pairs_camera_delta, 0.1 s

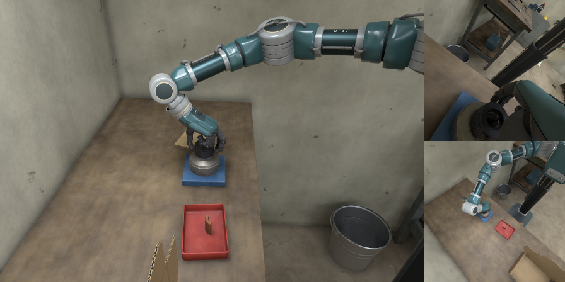R -22 18 878, -1 81 59, 100 5 -6, 62, tips 15 8 125, 23 85 126, 6 85 126, -10 40 66, -21 39 60. Base. Camera 1486, 1 -81 -59

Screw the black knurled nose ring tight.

position x=-1 y=+1 z=+0 rotation rx=-0.1 ry=+0.4 rz=+0.2 grip=-14 thumb thumb_x=+0 thumb_y=+6 thumb_z=+0 index index_x=+0 index_y=-8 index_z=+0 middle middle_x=+0 middle_y=-5 middle_z=+0 ring ring_x=+0 ring_y=+0 ring_z=+0 little little_x=+0 little_y=+0 little_z=+0 | base forward=+0 left=+0 turn_left=+0.0
